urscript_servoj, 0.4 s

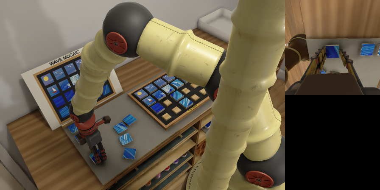R joints -43 28 38 87 0 27 -68, 437 379 56, 0 0 -100, 94 35 0, 50. Torso joints 263. Base. Camera -160 341 940, 68 -20 -70, -33 -94 -5
servoj([-0.7494, 0.4869, 0.6601, 1.5233, -0.0036, 0.4678, -1.1785])
rq_move(158)
set_torso([0.263])
set_base([0.000, 0.000, 0.0000])

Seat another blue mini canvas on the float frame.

servoj([-0.6756, 0.4040, 0.6530, 1.5829, -0.0070, 0.4978, -0.9433])
rq_move(167)
